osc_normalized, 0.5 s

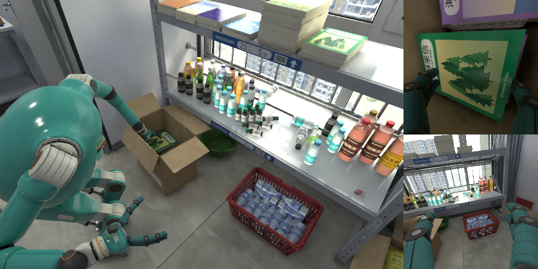R 332 -385 794, 91 41 -7, 40 -91 -9, 126, tips 0 -75 146, 12 74 147, -12 74 147. L 347 525 255, 33 18 -93, -84 -40 -37, 126, tips 0 77 142, 12 -66 147, -12 -66 147. Base. Camera 400 -795 1511, 18 71 -68, 97 -24 0

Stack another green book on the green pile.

[0.000, 0.000, 0.000, 0.000, 0.000, 0.000, -1.00, 0.000, 0.000, 0.000, 0.000, 0.000, 0.000, 0.000, 0.000, 0.000, 0.019, 0.002, 0.374, 0.078, -0.164, 0.001, -0.64, 0.000, -0.015, -0.004, 0.000, 0.000, 0.000, 0.000, 0.000, 0.000, -0.002, -0.001, 0.001]
